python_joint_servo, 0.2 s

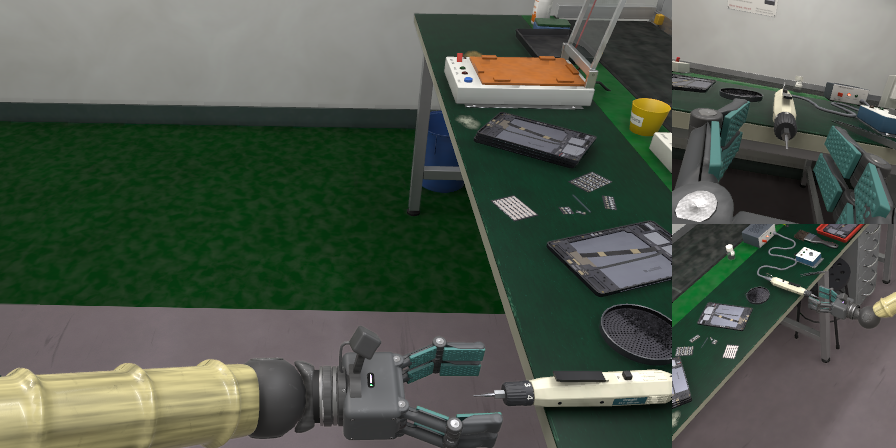R joints 84 53 63 81 -33 49 142, 1008 -498 13, 98 -18 2, -18 -98 -12, 76. Torso joints 527. Camera 765 -892 536, 17 81 -57, 98 -20 1
arm.servo_j([1.472, 0.927, 1.094, 1.415, -0.574, 0.862, 2.486])
arm.gripper.move(0.076)
torso.move(0.527)

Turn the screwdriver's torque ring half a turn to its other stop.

arm.servo_j([1.480, 0.983, 1.081, 1.528, -0.575, 0.916, 2.453])
arm.gripper.move(0.083)
